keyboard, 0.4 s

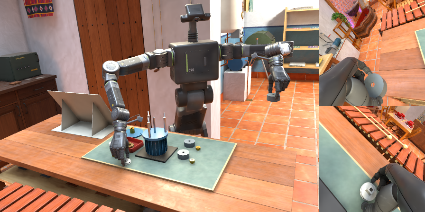R -210 651 1101, 10 99 -2, -16 0 -99, 34, tips 15 13 124, 15 80 125, 6 43 74, -10 40 66, -21 39 60. L 513 404 1189, -10 99 0, -2 0 100, 35, tips 15 -12 124, 15 -80 125, 6 -45 62, -10 -43 56, -22 -42 51. Base. Camera 1519, -2 33 94, 100 7 0

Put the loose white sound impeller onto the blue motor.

R> f1 s1 e1 x5 thumb 0 6 0 index 0 -5 0 L> x15
